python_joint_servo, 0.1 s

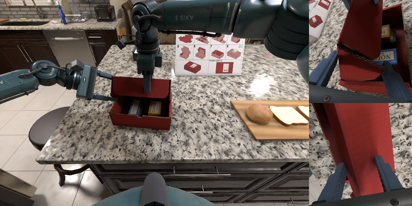R joints 113 3 -108 68 -63 84 -25, 510 22 1082, 3 0 -100, 99 -10 2, 48. L joints 82 61 -86 99 -45 42 -101, 520 151 1053, 27 -84 -47, -80 8 -59, 70. Torso joints 415. Base. Head 0 42. Camera 113 0 1349, 74 0 -67, 0 -100 0
right.servo_j([1.977, 0.058, -1.879, 1.180, -1.108, 1.469, -0.431])
right.gripper.move(0.048)
left.servo_j([1.431, 1.071, -1.509, 1.722, -0.782, 0.732, -1.770])
left.gripper.move(0.070)
torso.move(0.415)
base.move(0.000, 0.000, 0.000)
head.move(0.001, 0.733)

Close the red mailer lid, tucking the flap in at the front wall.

right.servo_j([2.014, 0.084, -1.915, 1.330, -1.195, 1.368, -0.316])
right.gripper.move(0.047)
left.servo_j([1.429, 1.077, -1.504, 1.721, -0.778, 0.738, -1.778])
left.gripper.move(0.078)
